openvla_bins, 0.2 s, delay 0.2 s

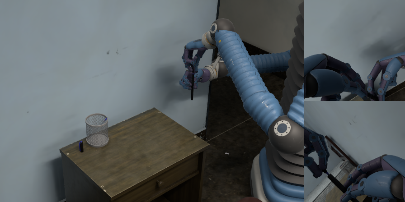R 165 -60 1925, -17 52 -84, -98 -11 13, 6, tips 16 31 144, 24 52 142, 6 52 142, -10 36 58. L 170 -126 1876, -8 82 57, 75 42 -51, 0, tips 17 -39 144, 23 -54 142, 6 -54 142, -8 -32 71. Camera 1560, 2 -84 -54

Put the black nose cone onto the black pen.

128 128 128 128 128 128 0 127 129 128 128 128 128 128 128 128 128 128 128 128 130 128 128 128 128 0 128 128 128 128 128 128 128 128 128 128 128 128
